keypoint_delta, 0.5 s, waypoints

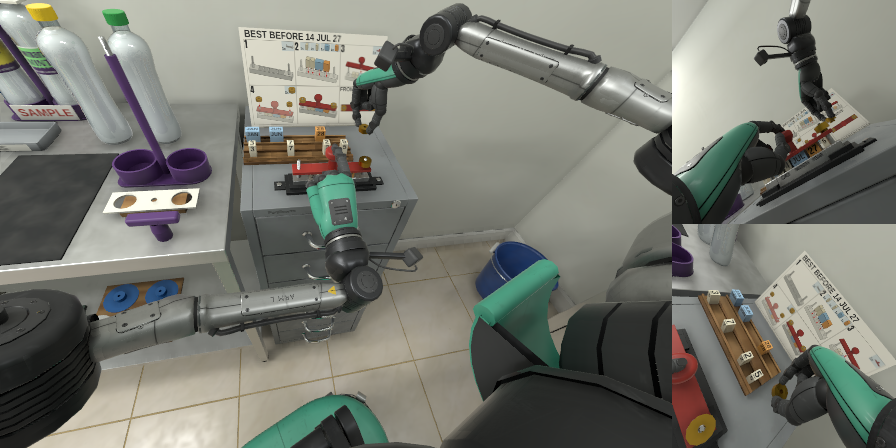R 91 283 529, 1 100 1, -65 0 76, 10, tips 15 29 124, 16 63 125, 7 45 63, -10 43 56, -22 41 51. L 22 328 381, -22 45 87, 14 89 -43, 0, tips 32 -78 94, 29 -110 122, 6 -40 64, -10 -37 59, -22 -38 55. Base. Head -31 40. Camera 1223, 8 76 64, 99 -10 0

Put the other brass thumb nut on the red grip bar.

R406463433492500506505500491t501513496i502488496m500500500r500500500l500500500 L499506502500504498500504499t500500500i498525505m500500500r500500500l500500501 B500500500 E500500
